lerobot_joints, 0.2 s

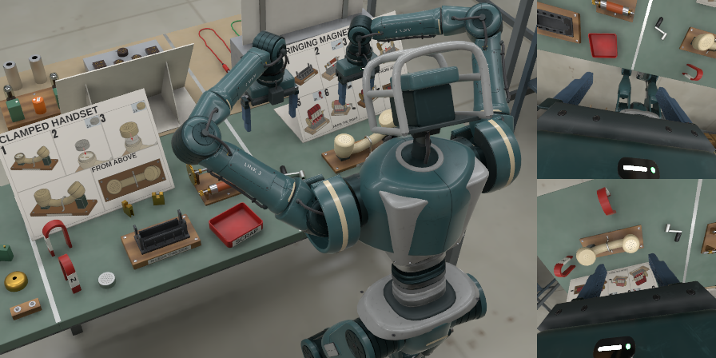R joints 134 22 -127 93 -49 75 50, 464 -111 255, -1 0 -100, -3 100 0, 74. L joints 140 46 -109 108 -52 98 -121, 369 193 353, 0 0 -100, 0 -100 0, 110. Torso joints 411. Base. Camera -847 760 1459, 65 -30 -70, -43 -90 -1
{"right_j1.pos": 133.5, "right_j2.pos": 22.1, "right_j3.pos": -127.0, "right_j4.pos": 92.8, "right_j5.pos": -49.4, "right_j6.pos": 75.2, "right_j7.pos": 50.1, "right_grip.pos": 67, "left_j1.pos": 140.0, "left_j2.pos": 45.8, "left_j3.pos": -108.7, "left_j4.pos": 107.7, "left_j5.pos": -52.4, "left_j6.pos": 97.8, "left_j7.pos": -121.2, "left_grip.pos": 100, "t1.pos": 410.7, "forward.pos": 0.0, "left.pos": 0.0, "turn_left.pos": 0.0}

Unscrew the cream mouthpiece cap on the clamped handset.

{"right_j1.pos": 130.2, "right_j2.pos": 21.1, "right_j3.pos": -127.7, "right_j4.pos": 91.9, "right_j5.pos": -51.2, "right_j6.pos": 72.6, "right_j7.pos": 76.2, "right_grip.pos": 67, "left_j1.pos": 140.1, "left_j2.pos": 45.7, "left_j3.pos": -108.7, "left_j4.pos": 107.6, "left_j5.pos": -52.3, "left_j6.pos": 97.9, "left_j7.pos": -121.2, "left_grip.pos": 100, "t1.pos": 410.0, "forward.pos": -0.1, "left.pos": 0.0, "turn_left.pos": 0.0}
